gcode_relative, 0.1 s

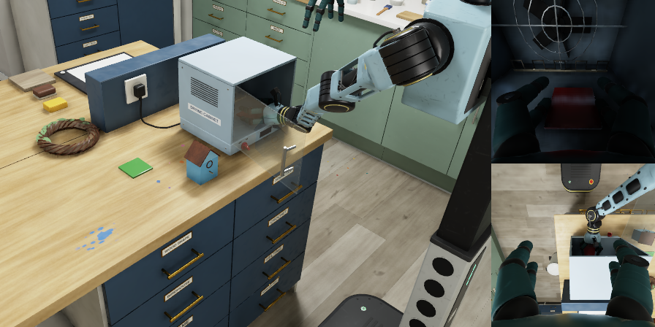R 486 -86 408, -2 0 -100, -1 100 0, 112, tips 19 -66 131, 19 66 131, -19 66 131, -19 -66 131. L 654 16 76, 97 1 -24, 1 -100 0, 68, tips 19 42 131, 19 -42 131, -19 -43 131, -19 43 131. Camera -300 1149 889, 53 -62 -57, -73 -68 5

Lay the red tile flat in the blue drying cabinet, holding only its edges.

T1 G91 G1 X-0.4 Y0.1 Z0.1
T2 G91 G1 X-0.4 Y0.1 Z0.1 A0.0 B0.0 C0.0 S68.5
